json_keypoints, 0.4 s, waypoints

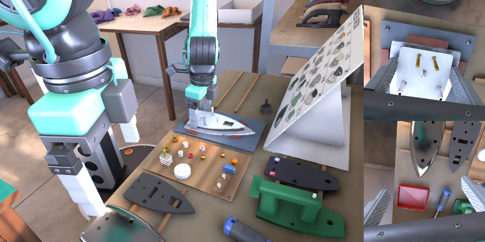R 384 -601 1041, 0 0 -100, 0 100 0, 110. L 437 -191 829, -9 3 -100, 35 94 0, 80. Base. Camera 528 -794 1254, -20 79 -58, 98 17 -11
{"right": {"points": [384.6, -601.0, 1161.0, 384.3, -665.7, 1040.8, 384.3, -535.7, 1041.1]}, "left": {"points": [447.9, -194.3, 948.4, 454.5, -143.7, 828.8, 419.7, -237.7, 829.1]}, "base": [0.0, 0.0, 0.000]}

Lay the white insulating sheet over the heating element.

{"right": {"points": [382.8, -589.7, 1148.2, 380.7, -643.8, 1028.0, 384.1, -534.9, 1028.4]}, "left": {"points": [448.1, -194.6, 948.8, 456.7, -138.9, 829.2, 418.2, -243.2, 829.5]}}
